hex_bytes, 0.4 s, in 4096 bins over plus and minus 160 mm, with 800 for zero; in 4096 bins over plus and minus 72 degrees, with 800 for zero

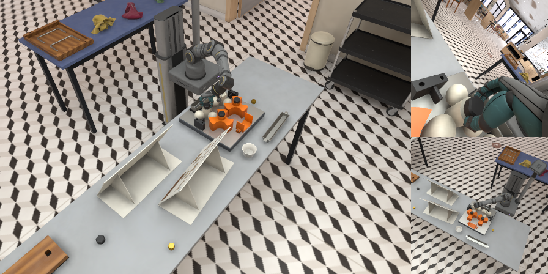R 14 1200 1297, 0 100 0, -92 0 40, 37, tips 13 13 105, 20 63 105, 6 63 105. Base. Camera 1334, 0 75 66, 100 -1 0

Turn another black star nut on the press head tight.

7FE8067FD8047FF3E070F8017CE8017FF828801800827801800800800
